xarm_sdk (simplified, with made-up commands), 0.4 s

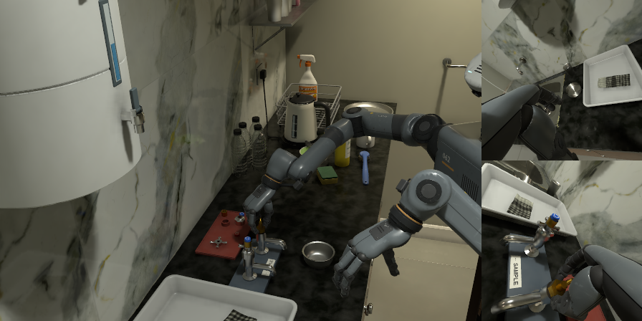R 626 -257 967, 0 0 -100, 94 35 0, 10, tips 16 27 123, 25 64 124, 6 44 64, -13 41 57. L 524 306 1208, 0 0 -100, -100 0 0, 96, tips 17 13 122, 29 -106 123, 6 -107 125, -18 -107 121. Base. Camera 891 1051 1895, -15 -88 -46, -98 19 -5
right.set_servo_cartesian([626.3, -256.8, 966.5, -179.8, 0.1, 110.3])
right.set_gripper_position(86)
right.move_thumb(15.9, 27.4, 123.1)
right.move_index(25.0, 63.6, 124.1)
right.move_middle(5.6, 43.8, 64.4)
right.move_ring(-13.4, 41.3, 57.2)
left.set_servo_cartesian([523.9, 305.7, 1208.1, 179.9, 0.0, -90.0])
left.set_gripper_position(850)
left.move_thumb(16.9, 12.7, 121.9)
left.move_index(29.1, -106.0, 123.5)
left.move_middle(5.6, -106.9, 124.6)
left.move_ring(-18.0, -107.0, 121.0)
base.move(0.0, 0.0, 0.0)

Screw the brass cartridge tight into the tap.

right.set_servo_cartesian([624.1, -257.2, 967.4, -180.3, -0.2, 63.4])
right.set_gripper_position(0)
right.move_thumb(18.9, 38.8, 120.1)
right.move_index(24.0, 53.4, 121.0)
right.move_middle(5.6, 44.6, 64.1)
right.move_ring(-13.4, 43.3, 56.2)
left.set_servo_cartesian([523.7, 306.2, 1208.1, 180.0, 0.0, -90.0])
